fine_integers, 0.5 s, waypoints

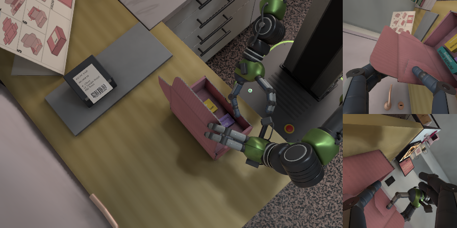R 447 63 981, 60 78 -20, -62 61 49, 80, tips 0 -49 146, 12 48 147, -12 47 147. L 597 59 1092, 40 -90 -17, -25 7 -97, 46, tips 0 35 144, 12 -30 145, -12 -27 145. Base. Camera 773 222 1996, -13 -29 -95, -76 65 -9
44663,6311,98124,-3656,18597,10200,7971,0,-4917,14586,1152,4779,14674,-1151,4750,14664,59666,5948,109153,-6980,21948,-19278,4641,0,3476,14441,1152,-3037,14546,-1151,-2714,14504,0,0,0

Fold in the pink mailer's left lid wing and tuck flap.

44401,6011,96908,-3320,18762,10533,9451,0,-6394,14325,1151,4814,14673,-1152,4784,14664,57750,5965,105643,-1476,18528,-18096,4357,0,3242,14514,1151,-2808,14614,-1151,-2880,14596,23,-6,-2
